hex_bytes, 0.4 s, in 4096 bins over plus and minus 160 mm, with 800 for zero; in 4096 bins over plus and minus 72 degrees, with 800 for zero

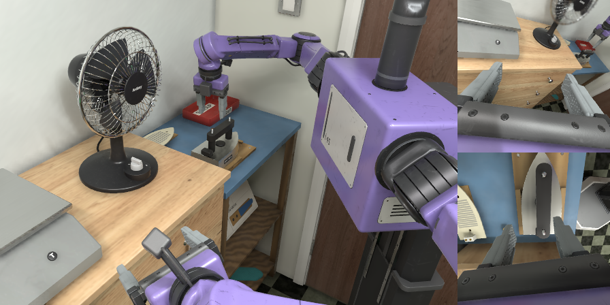R -19 592 1212, 7 99 12, 92 -2 -39, 60. L -76 455 450, -46 36 81, 80 -22 56, 94. Base. Camera 775, 3 52 85, 100 -5 0

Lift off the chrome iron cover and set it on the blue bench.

82A84D85E80180486154E800800800800800800000800800800
